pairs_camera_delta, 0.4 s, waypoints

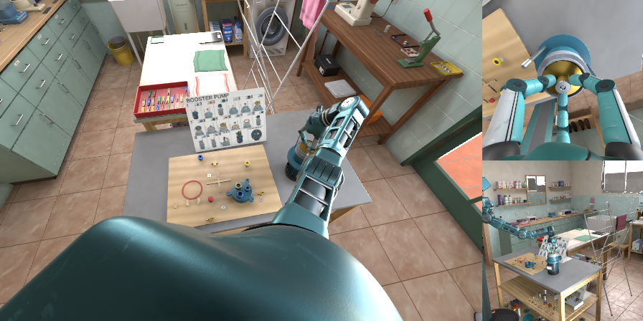R 292 -68 783, 0 55 84, 74 56 -37, 28, tips 0 -22 151, 19 11 152, -20 12 152. Base. Head 34 57. Camera 866, 0 -54 -84

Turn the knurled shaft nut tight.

position x=+1 y=+0 z=+0 rotation rx=+0.3 ry=-11.5 rz=-17.8 grip=+3 thumb thumb_x=+0 thumb_y=-1 thumb_z=+1 index index_x=+2 index_y=+1 index_z=+0 middle middle_x=-1 middle_y=+0 middle_z=+0 | base forward=+0 left=+0 turn_left=+0.0
